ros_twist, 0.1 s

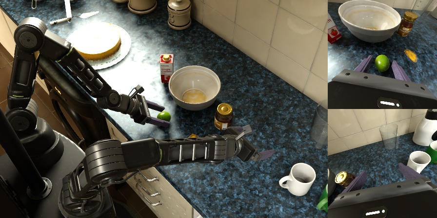R 615 -421 147, 78 -3 -62, -4 -100 0, 110. L 503 -54 31, 67 -32 -67, -43 -90 0, 68. Camera -67 -825 1281, 37 50 -78, 76 -64 -5

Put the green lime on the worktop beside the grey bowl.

right_twist: {linear: {x: 0.000, y: 0.000, z: 0.000}, angular: {x: 0.00, y: 0.00, z: 0.00}}
right_gripper: {position: 0.110}
left_twist: {linear: {x: -0.077, y: 0.034, z: 0.157}, angular: {x: 0.00, y: 0.00, z: 0.00}}
left_gripper: {position: 0.108}
